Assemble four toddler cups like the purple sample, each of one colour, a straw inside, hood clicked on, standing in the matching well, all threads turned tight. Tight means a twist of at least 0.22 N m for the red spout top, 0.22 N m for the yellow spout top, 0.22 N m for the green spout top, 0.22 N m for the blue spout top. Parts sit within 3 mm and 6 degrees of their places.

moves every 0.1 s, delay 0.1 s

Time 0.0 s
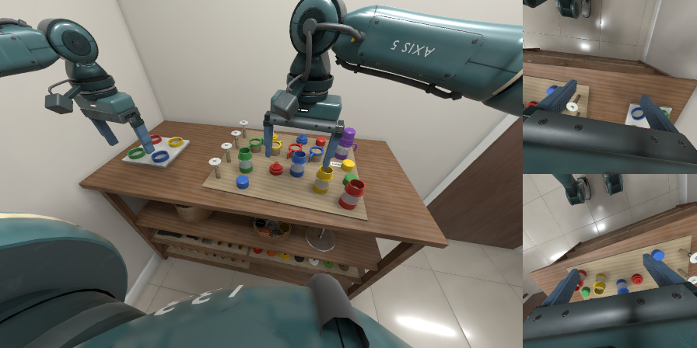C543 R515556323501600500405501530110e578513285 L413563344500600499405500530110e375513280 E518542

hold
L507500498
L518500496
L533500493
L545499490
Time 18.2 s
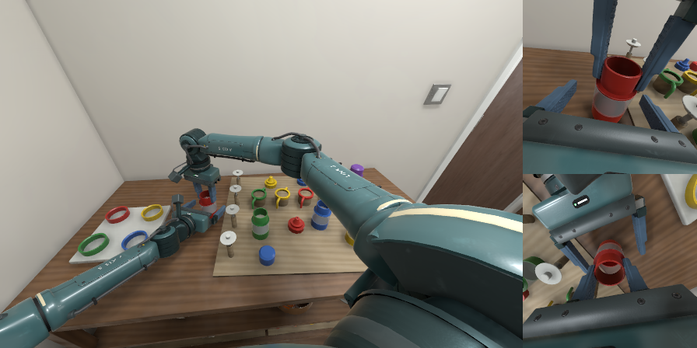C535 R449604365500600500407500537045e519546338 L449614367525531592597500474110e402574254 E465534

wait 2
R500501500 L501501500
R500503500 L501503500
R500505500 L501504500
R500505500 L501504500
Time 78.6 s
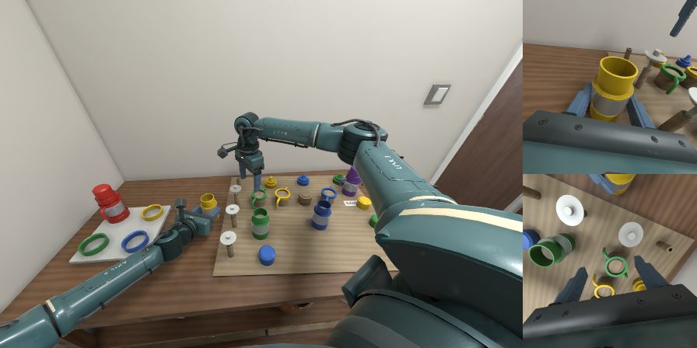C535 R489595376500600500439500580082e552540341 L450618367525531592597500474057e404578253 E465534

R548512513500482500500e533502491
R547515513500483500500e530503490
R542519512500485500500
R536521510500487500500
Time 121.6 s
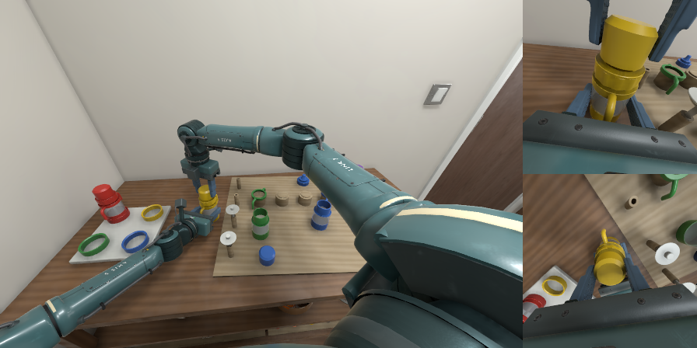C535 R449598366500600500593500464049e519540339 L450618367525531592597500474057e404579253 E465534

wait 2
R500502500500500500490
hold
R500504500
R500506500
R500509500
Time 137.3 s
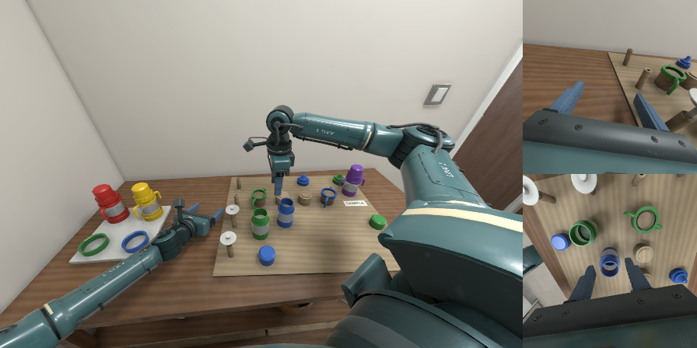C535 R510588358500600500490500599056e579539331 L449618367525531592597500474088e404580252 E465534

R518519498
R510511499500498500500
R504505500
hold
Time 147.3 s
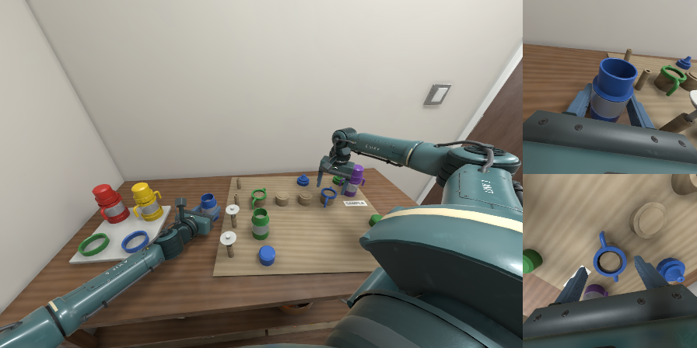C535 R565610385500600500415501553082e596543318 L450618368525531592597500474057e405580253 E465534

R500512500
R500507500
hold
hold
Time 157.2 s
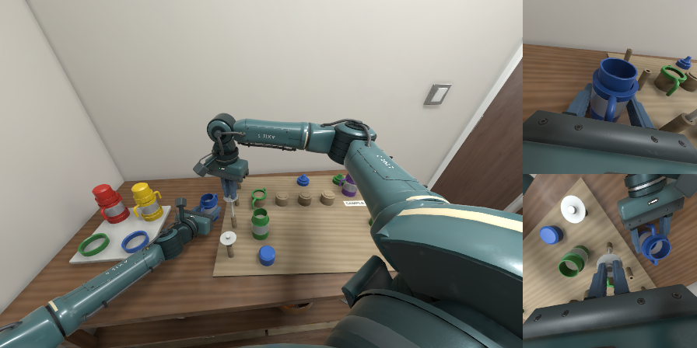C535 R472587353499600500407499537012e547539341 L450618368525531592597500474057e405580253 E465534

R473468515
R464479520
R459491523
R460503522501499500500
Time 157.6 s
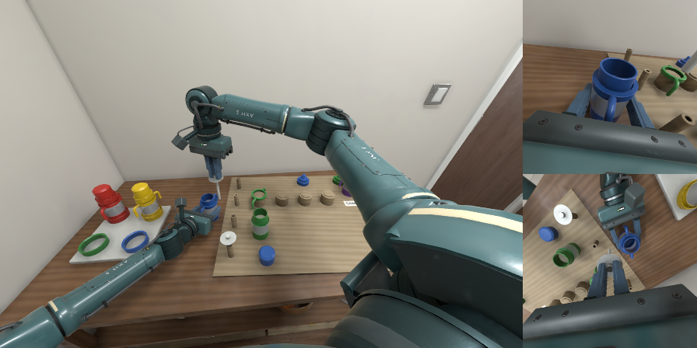C535 R460575360500600499407500537012e533533341 L450618368525531592597500474057e405580253 E465534

R471522516
R484539510
R494546505
R499543502
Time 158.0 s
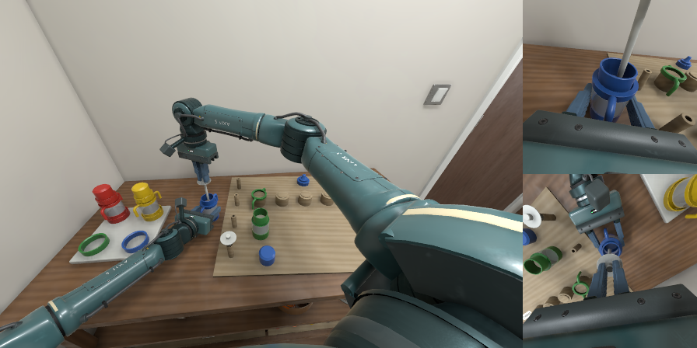C535 R449586366500600500407500536012e518536338 L450618368525531592597500474057e405580253 E465534

R500532500
R500519500
R500508500
R501503500
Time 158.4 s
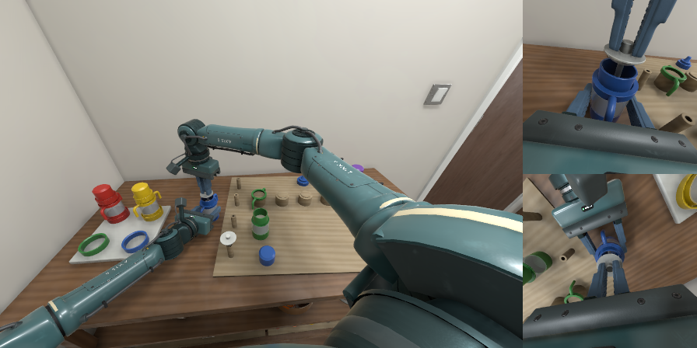C535 R449597366500600500407500536012e519543339 L450618368525531592597500474057e405580253 E465534

hold
hold
R500505500
R499509500
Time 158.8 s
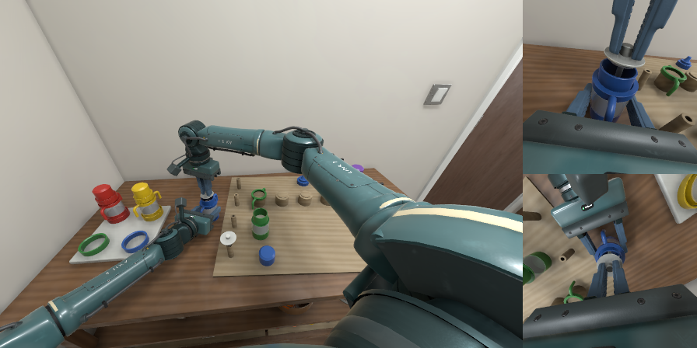C535 R449598366500600500407500536012e519543339 L450618368525531592597500474057e405580253 E465534

R499510500
R500507500
R500504500
hold
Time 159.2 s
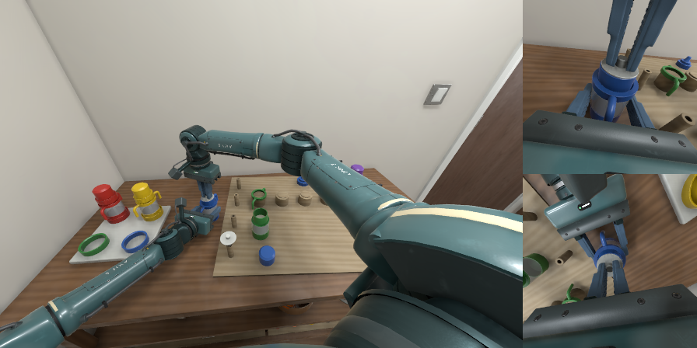C535 R449601366500600500407500536012e518545339 L450618368525531592597500474057e405580253 E465534

hold
R500502500500500500540
R500501500500500500540
R500500500500500500540
R501499500500500500540
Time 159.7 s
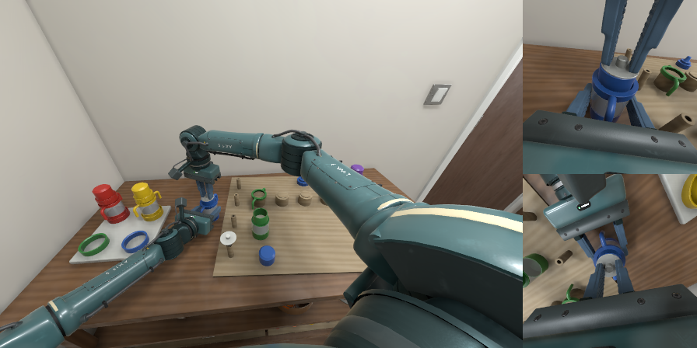C535 R449601366500600500407500536025e518545338 L450618368525531592597500474057e405580253 E465534

R503492502500500500540
R508484505500500500535
R522480512501500500500
R538482520502500499500
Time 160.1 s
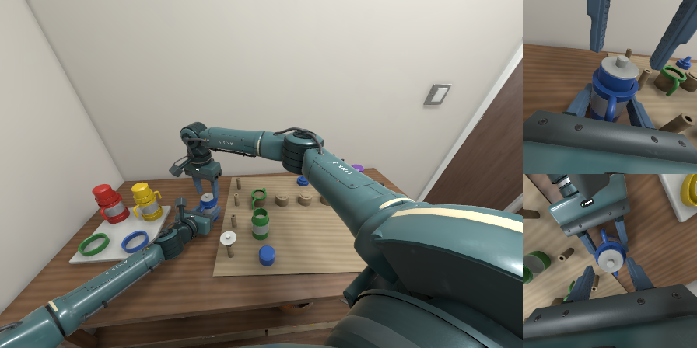C535 R451598367500600500407500536061e520543339 L450618368525531592597500474057e405580253 E465534

R547488525503501499500
R549495526503500499500
R550500526502500499500
R550503527502500498500
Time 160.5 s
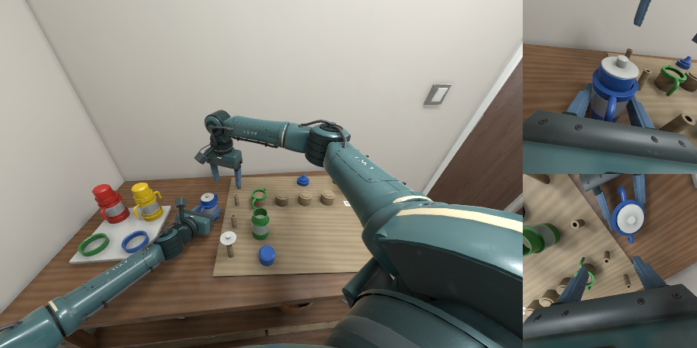C535 R469593377501600504407499536078e536540342 L450618368525531592597500474057e405580253 E465534

R550505527502500498500
R550507526503500499500e532500497
R550508526503500499500e530499496
R549507526503500499500
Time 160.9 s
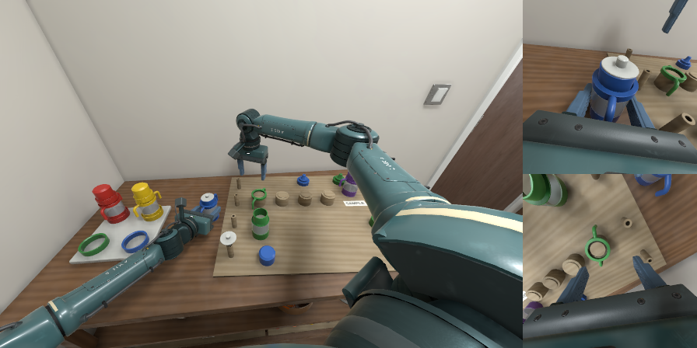C535 R491595388503600508407500536078e551541341 L450618368525531592597500474057e405580253 E465534

R549508527503501499500
R549509526503501499500
R549509526503500499500
R549510526503500498500
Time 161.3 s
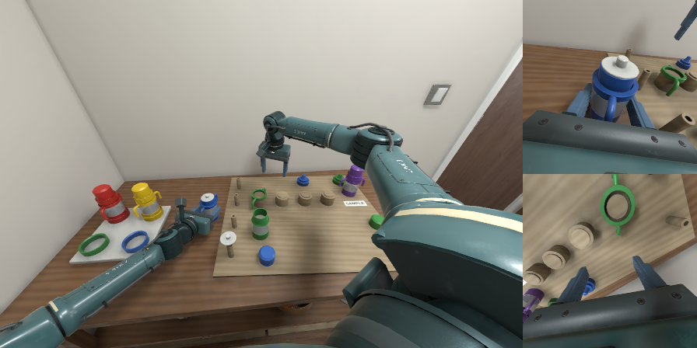C535 R513599400504599512407500537078e561542339 L450618368525531592597500474057e405580253 E465534

R550511526
R548512525502500499500
R544513524503500499500
R540515521503500499500
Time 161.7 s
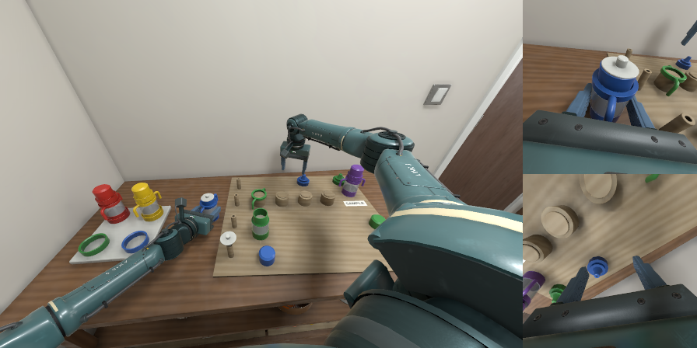C535 R534603411506599515407500537078e566544337 L450618368525531592597500474057e405580253 E465534

R527514514502500499500
R515511508
R505506504
R501502501
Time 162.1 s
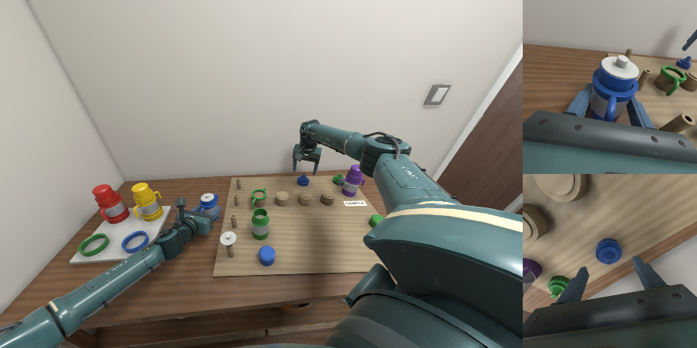C535 R547609418507598517407500537078e566547337 L450618368525531592597500474057e405580253 E465534

hold
hold
R500505500
R500512500
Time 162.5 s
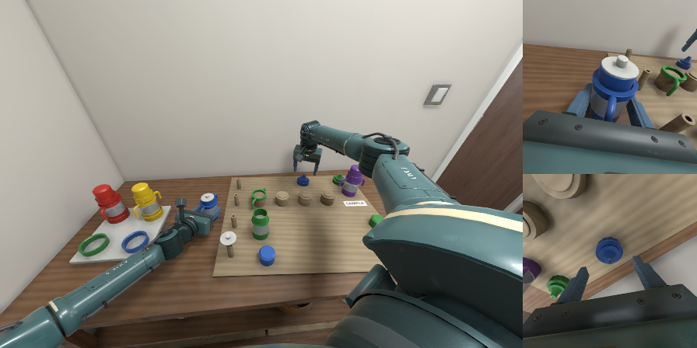C535 R547610418507598518407500537078e565547337 L450618368525531592597500474057e405580253 E465534

R500518500
R500520500
R500521500
R499520501
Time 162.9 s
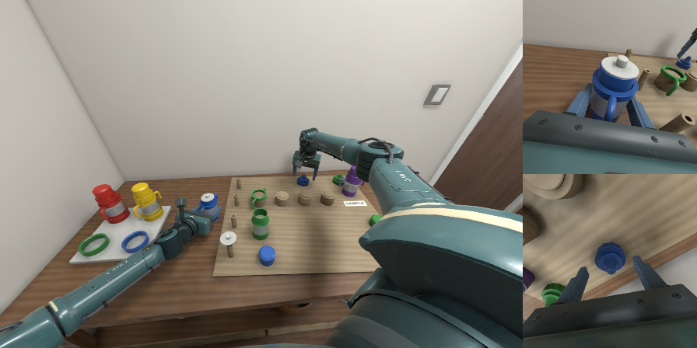C535 R547618418507598517407500537078e564550337 L450618368525531592597500474057e405580253 E465534

R499516500
R500511500
R500505500
hold
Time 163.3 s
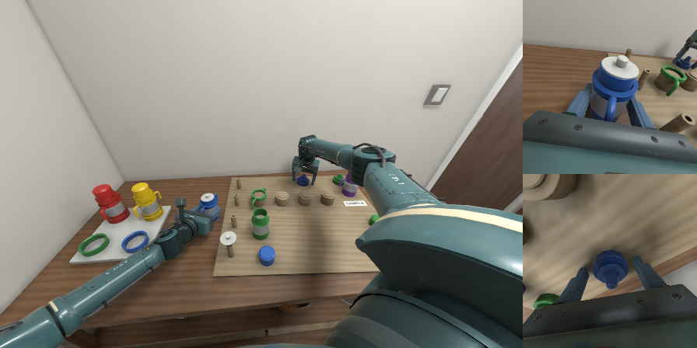C535 R547624418507598517407500537078e562553338 L450618368525531592597500474057e405580253 E465534

R500500500
hold
R500500500500500500460
R500500500500500500460
R500500500500500500460
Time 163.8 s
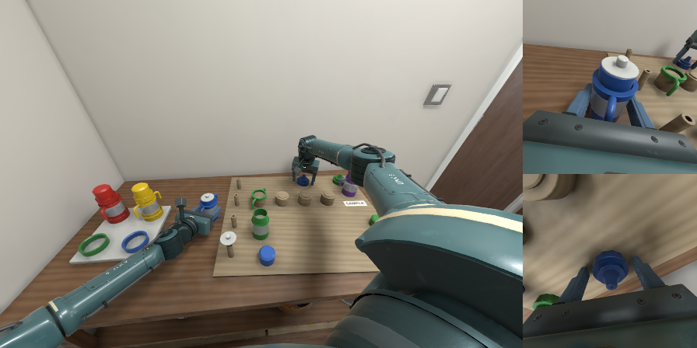C535 R547624418507598517407500537071e562553338 L450618368525531592597500474057e405580253 E465534

R500500500500500500460
R500500500500500500460
R500500500500500500490
R499499500500500500490
R497492498500500500490
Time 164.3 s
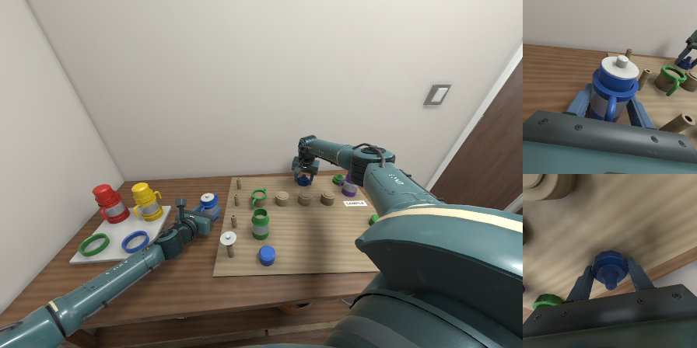C535 R547624418507598517407500537056e562553338 L450618368525531592597500474057e405580253 E465534

R492484496500498500500
R480478490500496500500
R466475482500493500500
R459477478500492500500
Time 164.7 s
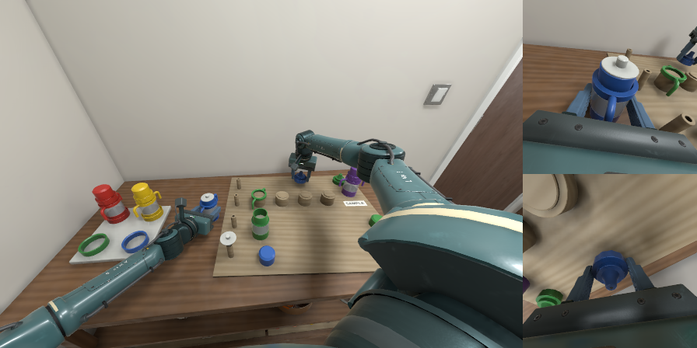C535 R540617415506598518406500533056e565550337 L450618368525531592597500474057e405580253 E465534

R457480477500491500500
R456483477500491500500e498489502
R456484477499491500500
R455484476499491500500
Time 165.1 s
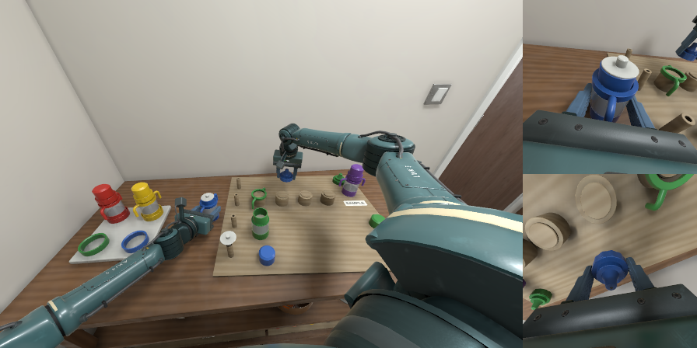C535 R521608405504598519402500520056e567545337 L450617368525531592597500474057e405579253 E465534

R455485476500491500500
R454485476500491501500
R455486476499490501500
R455487476499490500500
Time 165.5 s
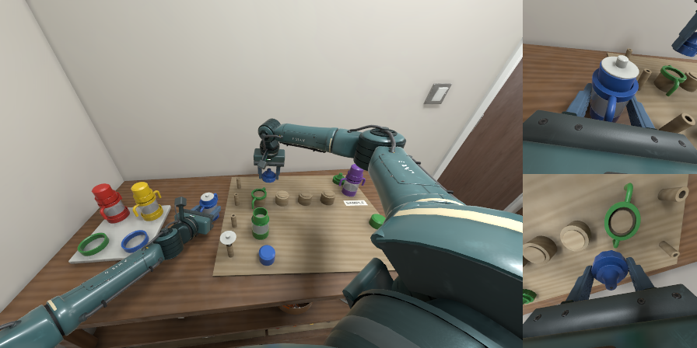C535 R502601394501598519400500506056e562542339 L450617368525531592597500474057e405579253 E465534

R454487476500491500500
R454488476500491500500
R454489476500491500500
R455490476500491500500
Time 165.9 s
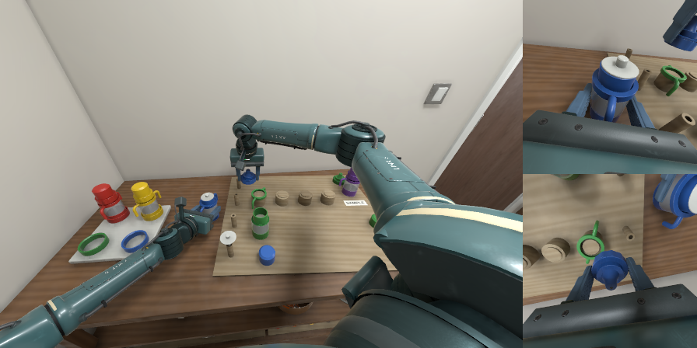C535 R482595384499598519400500492056e552541341 L450617368525531592597500474057e405579253 E465534

R455490476500490501500
R453493475500490501500
R454497475500491500500
R458504477500491500500
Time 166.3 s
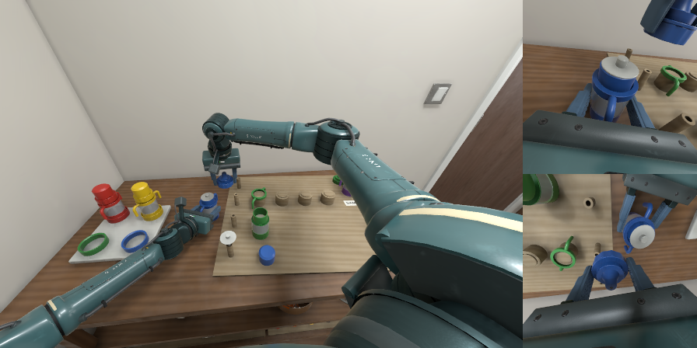C535 R462592373496598519403500477056e538539342 L450617368525531592597500474057e405579253 E465534

R464511481500492500500
R478515488
R491514495
R499508499500499501500
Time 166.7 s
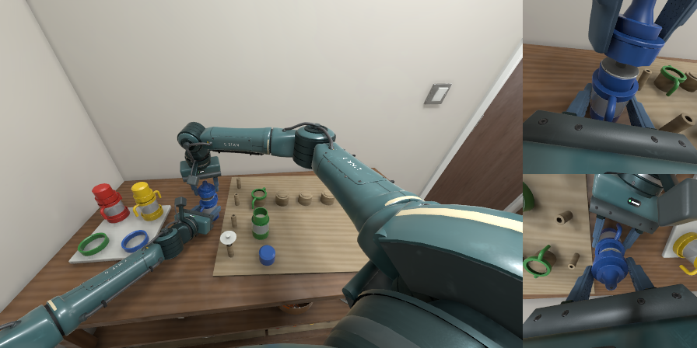C535 R449596366495598518405500469056e526541340 L450617368525531592597500474057e405579253 E465534

R500503500
R500500501500500500500
hold
R500499500
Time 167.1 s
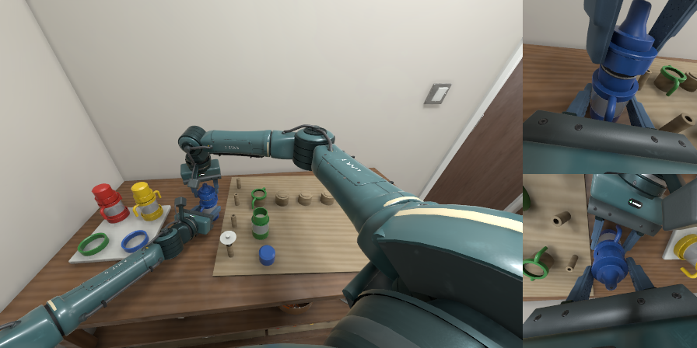C535 R449598366494598518405500469056e526542340 L450617368525531592597500474057e405579253 E465534

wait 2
R500501500
R499502499
R499504499
R500504499
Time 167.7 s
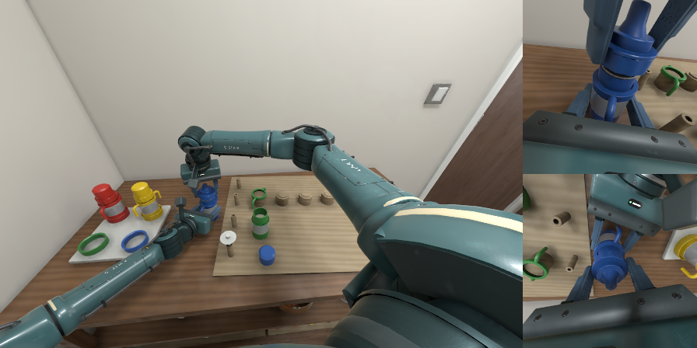C535 R449598366494598518405500469056e525542340 L450617368525531592597500474057e405579253 E465534

R500505500
R500505500
R500505500
R500504500
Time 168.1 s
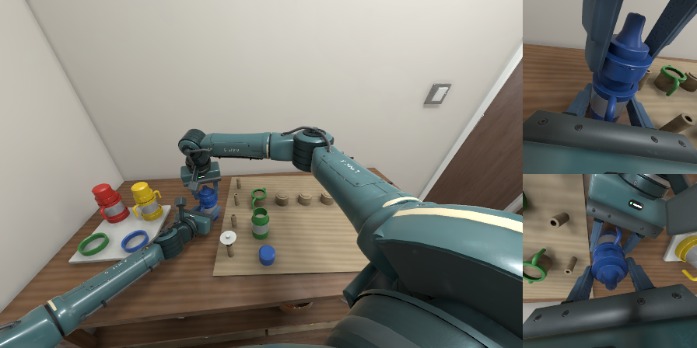C535 R449600366494598518405500469056e525543340 L450617368525531592597500474057e405579253 E465534

R500505500
R500505500
R500504500
hold
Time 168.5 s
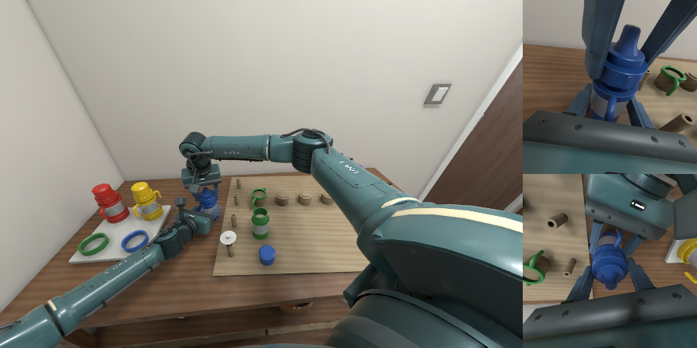C535 R449602366494598518405500469057e525544340 L450617368525531592597500474057e405579253 E465534

hold
R500501500500500500516
hold
hold
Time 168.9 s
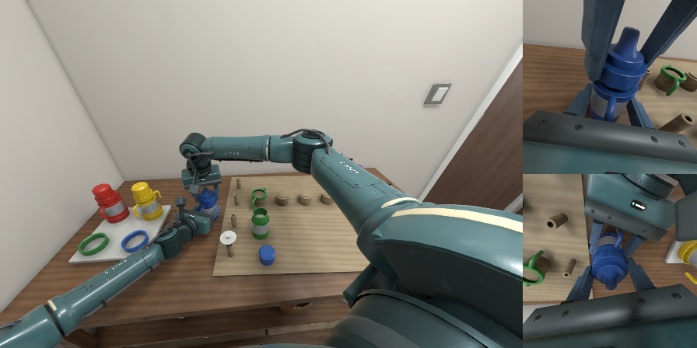C535 R449603366494598518405500469062e525544340 L450617368525531592597500474057e405579253 E465534

hold
hold
hold
R500500500497500499500
R500500500493500498500
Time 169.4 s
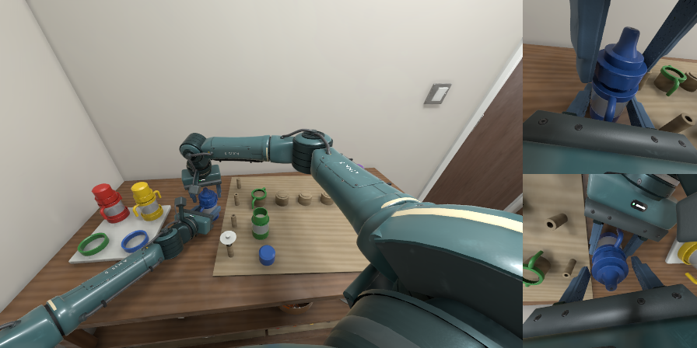C535 R449603366494598518405500469073e525544340 L450617368525531592597500474057e405579253 E465534

R500501500489500497500
R500501500488500496500
R500501500490500496500
hold
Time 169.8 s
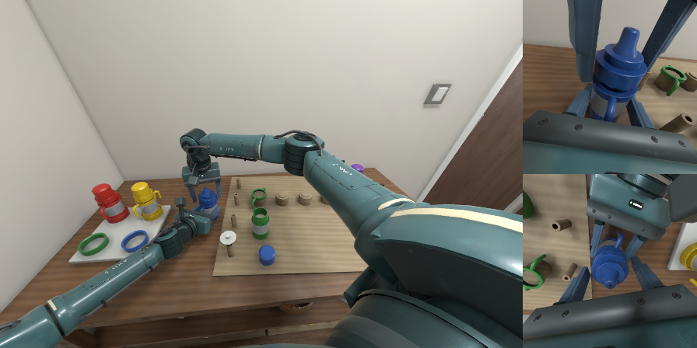C535 R449603366499600502405500469073e520545339 L450617368525531592597500474057e405579253 E465534

hold
hold
R500500500500500500460
R500500500500500500460
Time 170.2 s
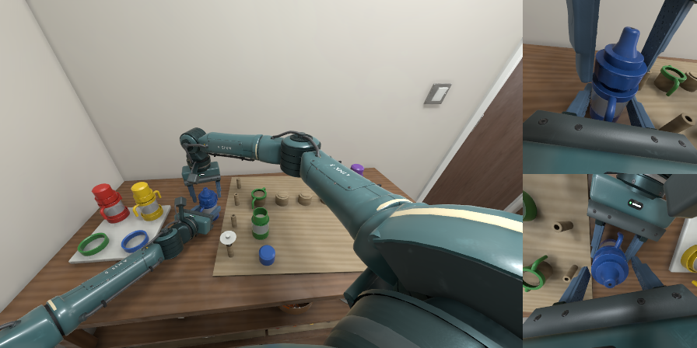C535 R449603366500600500405500469072e518545338 L450617368525531592597500474057e405579253 E465534

R500500500500500500460
R500500500500500500460
R500500500500500500490
R500500500500500500490
R500500500500512500490
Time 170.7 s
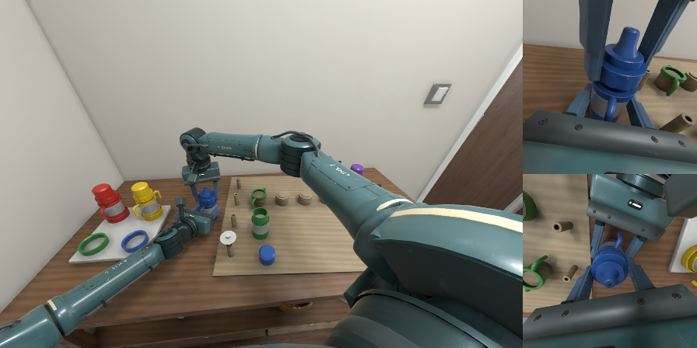C535 R449603366500600500405500469057e518545338 L450617368525531592597500474057e405579253 E465534

R500500500500534500500
R500501500500550500500
R500501500500554500500
R501501500500555499500
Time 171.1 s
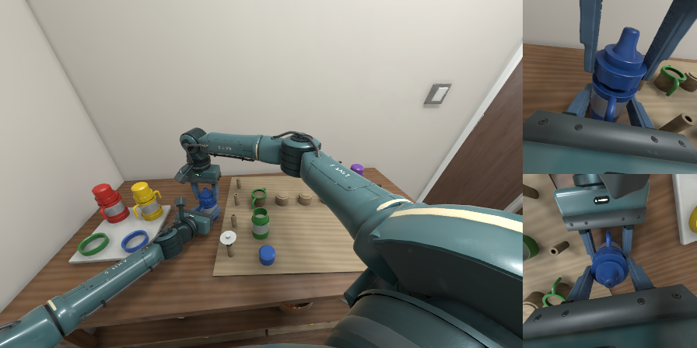C535 R449603366500600500402500522056e518545338 L450617368525531592597499474057e405579253 E465534

R501501500500555499500
R501501500500555499500
R501501500500555499500e498496500
R501501500500555499500
